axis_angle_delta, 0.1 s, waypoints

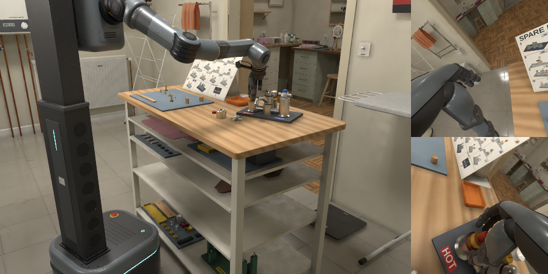R 522 -509 936, -1 -1 -100, 83 56 -1, 49, tips 16 14 123, 27 80 124, 6 80 125, -13 40 67. L 642 268 1218, 0 0 -100, -98 -20 0, 96, tips 17 13 122, 29 -106 123, 6 -107 125, -18 -107 121. Base. Camera -808 -1313 1288, 73 60 -34, 63 -78 -1

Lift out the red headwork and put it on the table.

right position: 0.2 0.0 0.0; rotation: 0.06 -0.13 0.99 0.5; gripper: 4.9; thumb: 0.1 -0.1 0.0; index: 0.0 0.1 0.1; middle: 0.0 -0.1 0.0; ring: 0.0 0.0 0.0
left position: 0.2 0.0 -0.1; rotation: -0.99 -0.15 -0.01 0.5
base: 0.0 0.0 0.0
